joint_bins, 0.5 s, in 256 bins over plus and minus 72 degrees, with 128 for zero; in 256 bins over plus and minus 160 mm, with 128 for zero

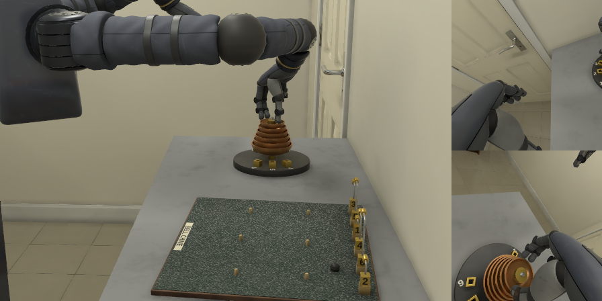R joints 93 44 -97 83 121 -65 -58, 561 -164 125, 1 -6 -100, 1 100 -6, 48, tips 16 14 124, 23 77 125, 6 77 125, -10 40 66, -21 39 59. L joints 94 39 -74 122 66 -99 78, 484 105 247, 0 0 -100, -100 0 0, 96, tips 15 12 123, 21 -106 124, 4 -106 125, -13 -107 122, -28 -104 102. Torso joints 696. Base. Camera -247 -1460 491, 45 85 -29, 88 -47 0

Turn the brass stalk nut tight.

126 132 131 128 132 128 124 122 128 129 128 128 128 128 128 128 128 128 128 128 128 128 128 128 128 128 128 128 128 128 255 128 128 128 128 128 128 128 128 128 128 128 128 128 128 128 128 128 128 128
